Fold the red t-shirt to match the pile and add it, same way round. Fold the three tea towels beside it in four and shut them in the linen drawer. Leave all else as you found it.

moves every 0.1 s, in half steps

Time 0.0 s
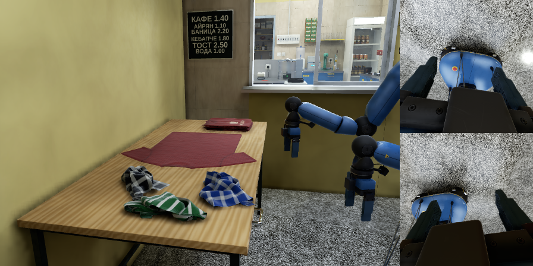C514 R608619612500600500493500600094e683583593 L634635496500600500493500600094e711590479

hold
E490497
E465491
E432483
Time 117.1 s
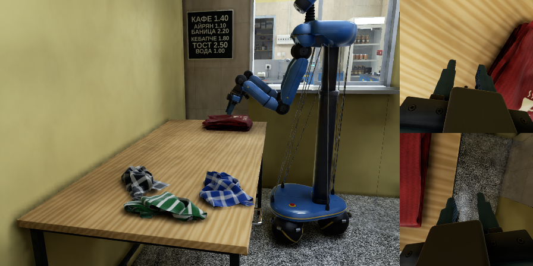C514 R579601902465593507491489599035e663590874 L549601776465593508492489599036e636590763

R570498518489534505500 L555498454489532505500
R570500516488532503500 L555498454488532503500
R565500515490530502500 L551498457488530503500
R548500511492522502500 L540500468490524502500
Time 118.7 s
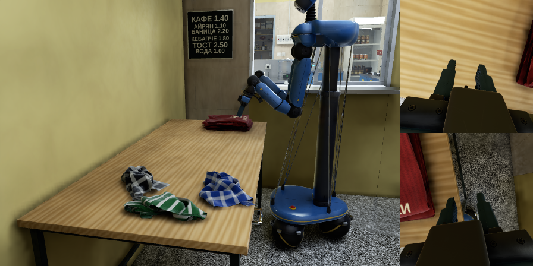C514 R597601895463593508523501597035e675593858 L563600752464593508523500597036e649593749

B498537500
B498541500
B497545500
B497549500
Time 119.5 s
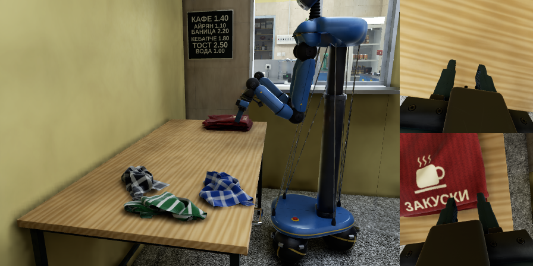C514 R589601853463593508523500597035e668593817 L555600710464593509523500597036e641593707

B496559500
B496560501
B497561501
B497560500
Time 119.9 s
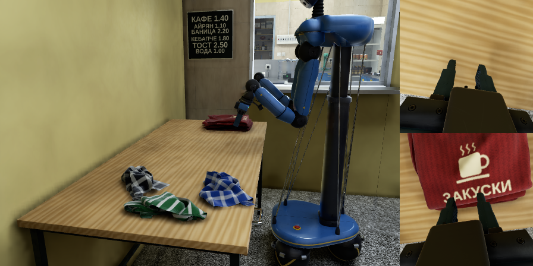C514 R584601827463593508523500597035e663593790 L551600683464593509523500597036e636593680

B497559500
B496558500
B496557500
B497554500
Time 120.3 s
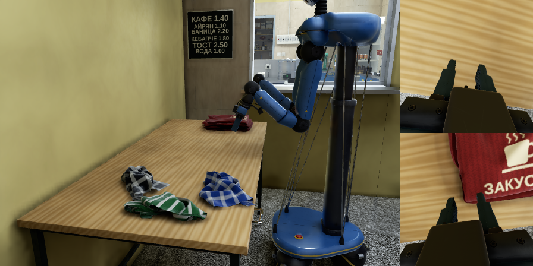C514 R580601801463593508523500597035e658593765 L546600658464593509523500597036e632593655

B497551500
B497548500
B498545500
B498541500
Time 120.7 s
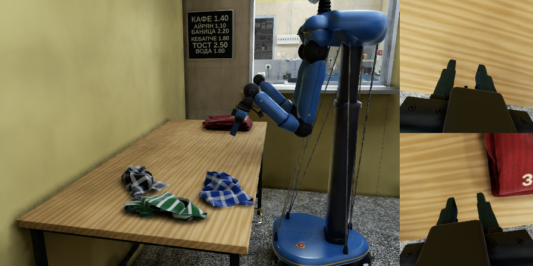C514 R576601780463593508523500597035e654593743 L542600636464593509523500597036e628593633

B498537500
B498532500
B498527500
B498522500
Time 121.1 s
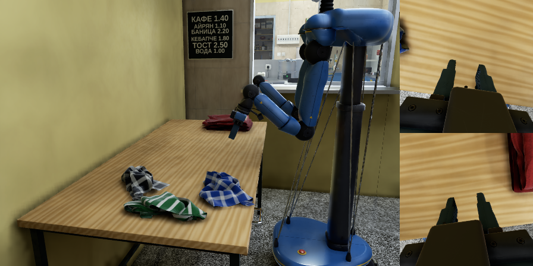C514 R573601765463593509523500597035e652593729 L539600622464593509523500597036e625593619

B499518500
B500512500
B500506500
B500503500
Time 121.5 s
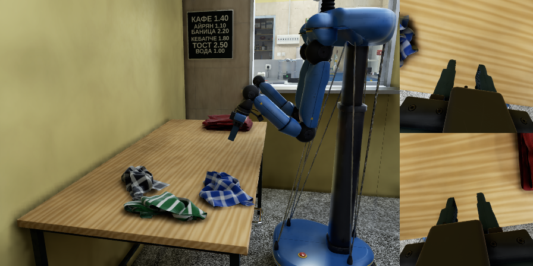C514 R572601759463593509523500597035e651593723 L538600616464593509523499597036e624593613

B501506500
B502512500
B502520500
B503528500
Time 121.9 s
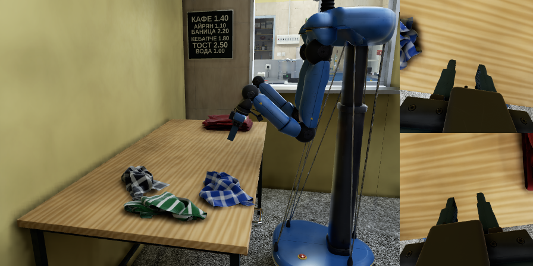C514 R571601756463593508523501597035e649593719 L537600613464593508523500597036e623593609

B504535500
B505540500
B506545500
B507549500
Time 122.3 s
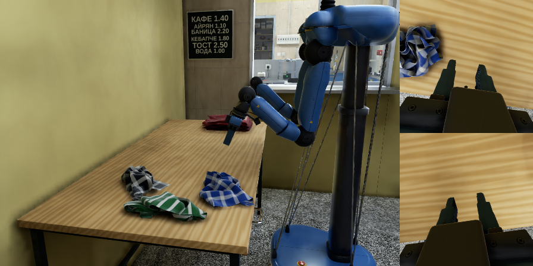C514 R564601739463593508523500597035e643593702 L531600596464593509523500597036e616593592

B507554500
B507557500
B508561499
B508564499
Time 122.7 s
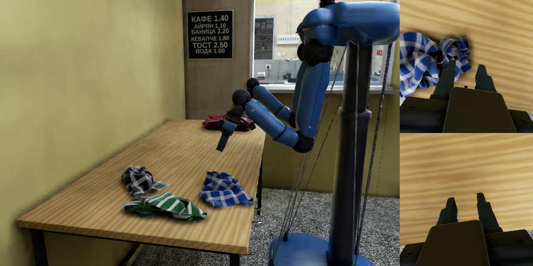C514 R555601715463593508523500597035e634593679 L521600572464593509523500597036e607593569

B508565500
B509565500
B509565500
B508566500
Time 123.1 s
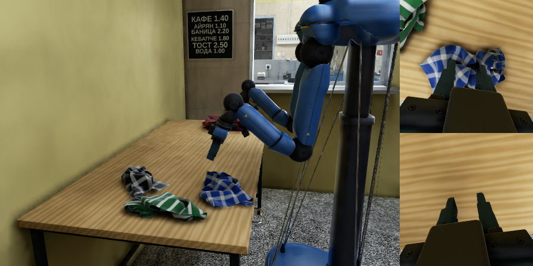C514 R545601688463593508523500597035e623593651 L511600544464593509523500597036e597593541

B508564500
B508562500
B508559500
B507556500
